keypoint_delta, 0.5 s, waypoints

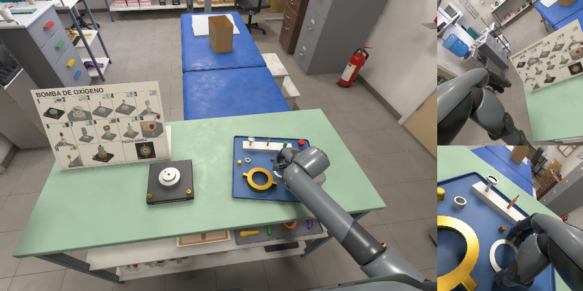R 243 659 432, -1 100 0, 6 0 100, 59, tips 17 8 124, 27 84 125, 6 84 124, -13 40 67. L -460 223 171, 0 100 -1, 43 -1 -90, 96, tips 17 13 122, 29 -106 123, 6 -107 125, -18 -107 121. Base. Head -8 50. Camera 679, 0 77 64, 100 0 0

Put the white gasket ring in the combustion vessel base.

R500500500501501513499501487t500508500i500496500m500496500r500500497 L500500500 E500500
